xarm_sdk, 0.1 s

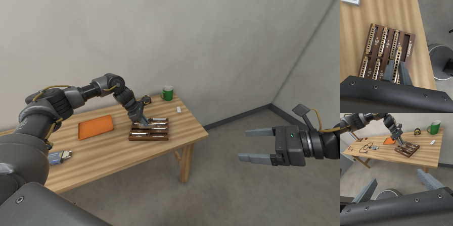R 446 -91 306, 9 83 -56, 97 -21 -15, 110. L 591 359 85, 15 -39 -91, -93 -37 0, 16. Camera 128 31 654, 69 28 -66, 37 -93 0
right.set_servo_cartesian([446.1, -91.3, 305.9, -165.0, -54.8, 65.5])
right.set_gripper_position(850)
left.set_servo_cartesian([590.5, 359.0, 85.1, 179.9, -24.6, -68.2])
left.set_gripper_position(124)

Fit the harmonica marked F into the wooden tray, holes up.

right.set_servo_cartesian([446.0, -91.7, 305.9, -165.1, -54.8, 65.5])
left.set_servo_cartesian([589.9, 390.5, 82.0, 180.0, -24.6, -68.2])
left.set_gripper_position(1)
